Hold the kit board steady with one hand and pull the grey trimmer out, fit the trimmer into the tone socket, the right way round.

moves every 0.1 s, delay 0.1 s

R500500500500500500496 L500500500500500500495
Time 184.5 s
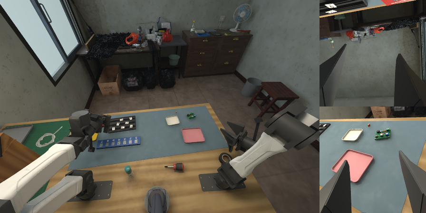C545 R586632351434525571575525561075 L418634357497537593405471509075

R500500501501498498500 L504498501499500499500
R499500501502495494496 L510495502497501497492
R498499503504491489500 L520490504495502495500
R495499505506486485497 L529486506493503492495
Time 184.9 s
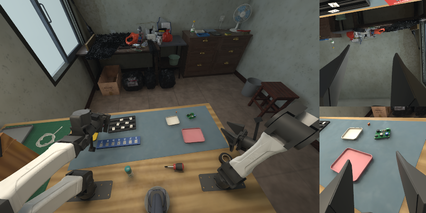C545 R586632351433527569574521564067 L420633357499539592404473510065

R493499506508482481500 L538485507491504491500
R493499507509479478496 L544486508490505490495
R492500508511478477500 L549487509489505489500
R492501509512477476496 L551489509489505489495
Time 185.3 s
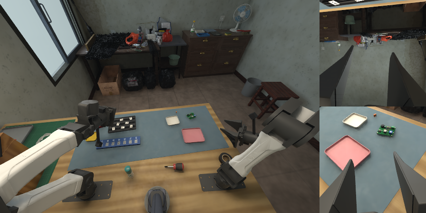C545 R584631353426537556561499580060 L433628360508547588402485517055

R491502510513476476500 L553491510489505489500
R491502510514476476496 L553494509489505490495
R490502511514476476500 L553497510489504490500
R490503511515476477496 L553499510489504490495
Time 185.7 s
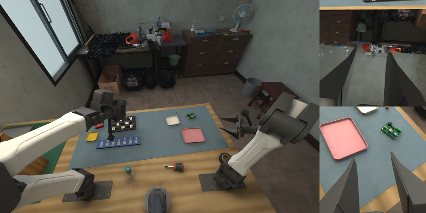C545 R580632356424552540528471591052 L454625364521557580403503524045

R490504511515476477500 L553500510490504490500
R490504511516475478497 L553502510490505490495
R490504511516475478500 L554503510490505491500
R489504511517475478496 L554505510490504491495
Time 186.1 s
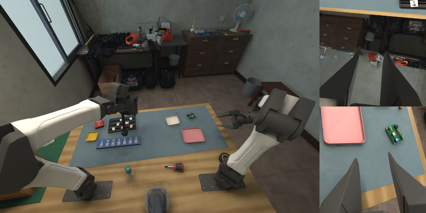C545 R577634359429564529495454589045 L469625367531562573405516527035

R489505511517475479500 L554505509490504491500
R489506512516475479496 L553507509490504490495
R490507512516475480500 L553508509490505490500
R490506512517475480496 L553510509489505491495
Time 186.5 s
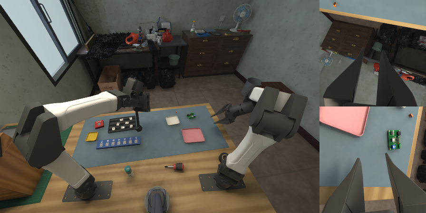C545 R573636363438576522458445572037 L488627371542565564409530529025

R490506512517475480500 L553510509489505491500
R489506511518474480496 L553511509489504491495
R489507511518474481500 L552513508489504491500
R490508511518474481497 L552515508489504490495
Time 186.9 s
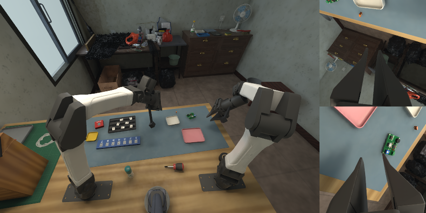C545 R570639366450584521427447543029 L506630375552566554415543530015

R491509510518475481500 L551516508489505490500
R491509509517475481496 L551517508489505490497
R490509508517475481500 L550517508488505489500
R490509508518475481496 L550519507487505489495
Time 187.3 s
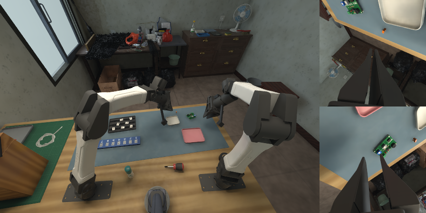C545 R566642370463589526409460507022 L524634379563564543423557528005

R491509507518476482500 L548520507487506489500
R493508507517477483500 L545521506487506489500
R494507505516480485500 L539522505488505489500
R495506504514483487500 L533521504488505490500
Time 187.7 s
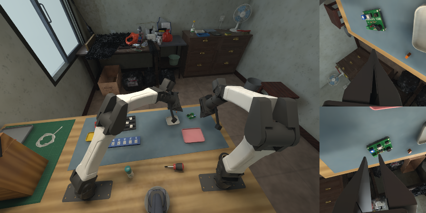C545 R564646372473590535405482474018 L540640382575559530434571524000

R497505502511487489500 L525519503490504492500
R498503502508490491500 L520514501492504494500
R499502501506493494500 L512510499494503496500
L507506499
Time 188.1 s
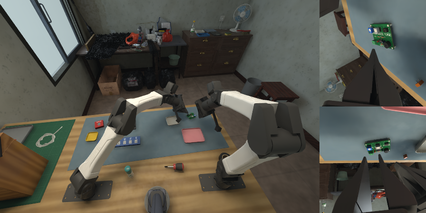C545 R563647373478588543409498458018 L548645383582554521443580519000

hold
hold
L501503498
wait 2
R496504505500500500500 L499506503499502499500
R491511514499501501500 L499510508500504497500
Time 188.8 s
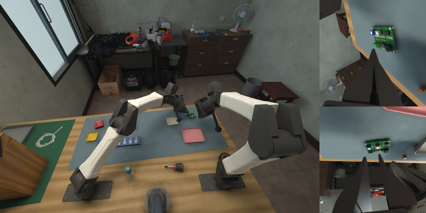C545 R562648373479587544410500457018 L549645383583553519444581519000

R487518521497502502500 L499513510500507495500
R484523527497502503500 L499516512500508494500
R484521526497502503500 L498514511500507495500
R486518523498502503500 L499512508500506497500
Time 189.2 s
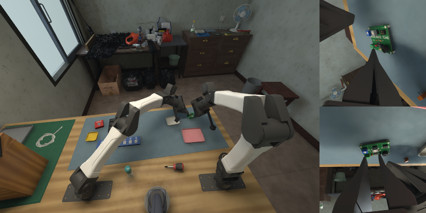C545 R558654380477588541409496458018 L549649387587548513451584523000

R490512516 L499508504
L499505502
L499503500499501500500
hold
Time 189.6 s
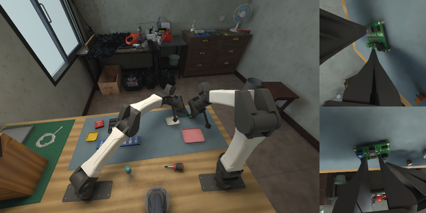C545 R556657384476588540409494460018 L549651388588546510453585525000

hold
R497501503 L498506500
R497502503 L498510501
R497504503 L498515501498499501500
R497506502 L498515500
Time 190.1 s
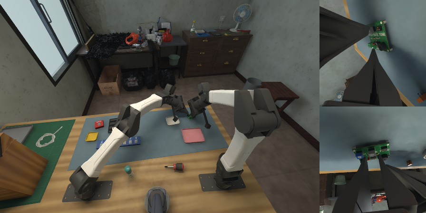C545 R555658384476589540409493460018 L549651388589545509454585526000

R498508500 L498514500
R499507498499500500500 L496517501498499502500
L493523499497499505500
R499504498 L490535496494498508500
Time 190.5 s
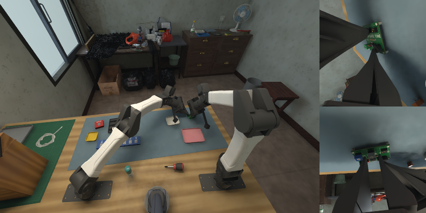C545 R555659385476588541409494460018 L550653388589544510455585525000

L486549494492498511500
L482563490490497514500
L478575487488497517500
L477578486487496518500
L476577486487496519500
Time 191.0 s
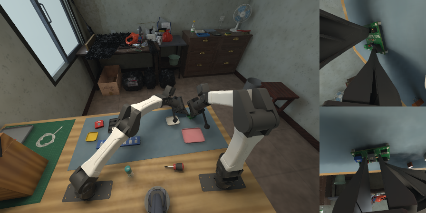C545 R555660385476588541409494460018 L550654388589544509455585526000

hold
hold
R499503499499500500493
hold
R498502499499500500496
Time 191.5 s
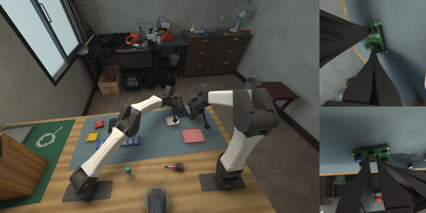C545 R555660385476588540409494460011 L550654388589544509455586526000

hold
R498502499499499501497
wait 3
R497500501500500501500
R497498503501499501500
R497495506503499501500
R497493507
R498489505502500501500
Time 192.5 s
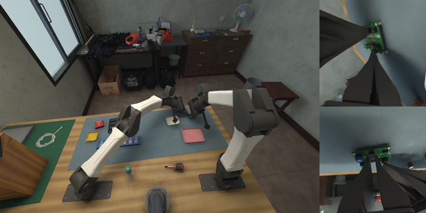C545 R555660385476588541409494460009 L550654388589544509455586526000

R498485502501500501500
R496486500500499500500
R495491498
R494496497
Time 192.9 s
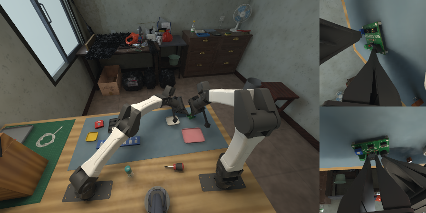C545 R555656385476588541409494460009 L550654388589544509455586526000

R492499496
R491501495
R491504495
R493507496
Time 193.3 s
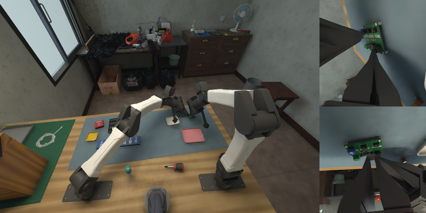C545 R552656384476588540409494460009 L550654388589544509455586526000

R496508497
R498506498500500499500
hold
R499502499
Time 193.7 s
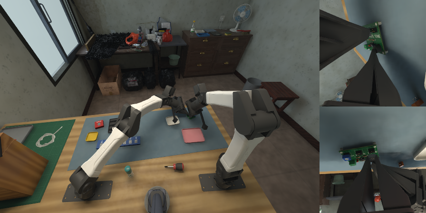C545 R551658383477588540409495459009 L550654388589544509455586526000

hold
hold
R501504500499501500500
R503505501
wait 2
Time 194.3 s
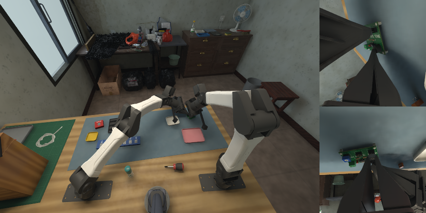C545 R551659383477589540409494460009 L550654388589544509455586526000

R501502501
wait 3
R501507495497500499500
R502514487494500499500
R505523476489501498500
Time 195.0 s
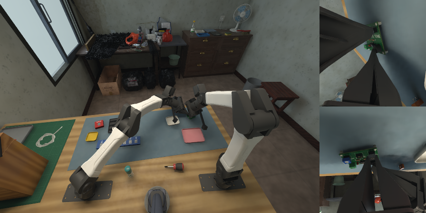C545 R551660383477589539409494460009 L550654388589544509455586526000

R507533463483500496500
R511542450477501495500
R513549439472501494500
R511550436471500494500
R512548440472501494500
R510539453478501496500
R506529467485500497500
R502517481491500498500
R502507493497500499500
R501501500500500500500
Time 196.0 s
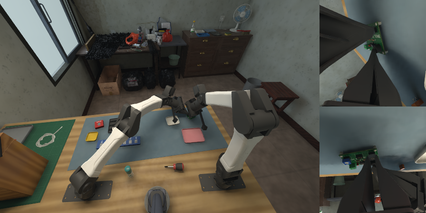C545 R551660383477589540408494460009 L550654388589544509455586526000

R499497503502500500500
R499498502501500500500
R501500500500500500500
R500501500
hold
hold
R500501500500500500507
R500501500
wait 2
R501498500 L479569488488496517500
R501492500 L484554492491497514500
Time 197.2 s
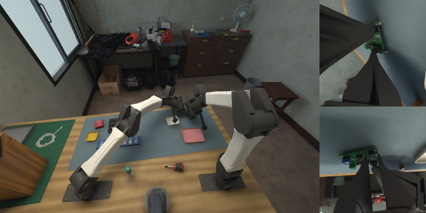C545 R551660383477589540408494460016 L550654388589544509455586526000

R502485499501500500500 L489539495493497510500
R504477497 L492524498496498507500
R508470493 L496509500498498504500
R511465489501500501500 L497495503500499502500
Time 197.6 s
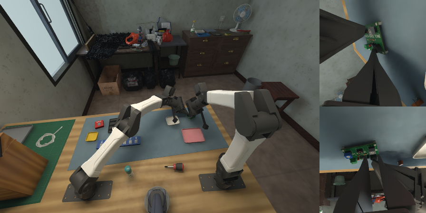C545 R553654381477589540408494460016 L550653388590543509456586526000

R514462485 L492485503500499501500
R516462483 L487478500
R515465482 L475470498500500501500
R514469483 L463461496
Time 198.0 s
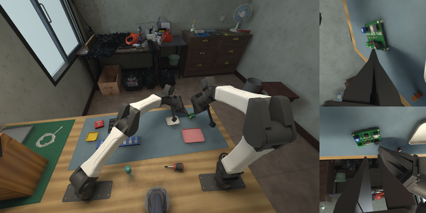C545 R557643377477588540408494461016 L547650388589545509454586525000

R511476486 L459459497
R508482490 L461464497
R505489494 L471477496
L483490496
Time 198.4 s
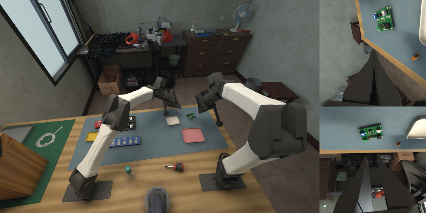C545 R561636372476589540408494461016 L534637387589545509455585525000

hold
hold
hold
hold
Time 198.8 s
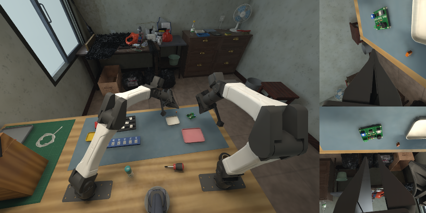C545 R561636372477589540408493461016 L531637386589545509454585525000

hold
hold
hold
hold
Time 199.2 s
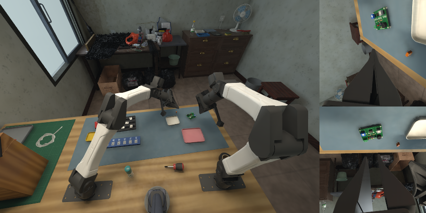C545 R561636372477589540408493461016 L531637386589545509454585525000

hold
hold
hold
hold
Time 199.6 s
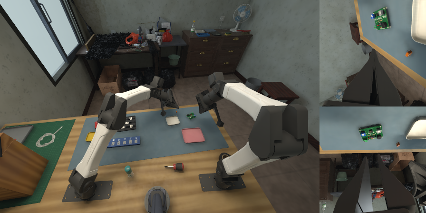C545 R561636372477589540408493461016 L531637386589545509454585525000

done
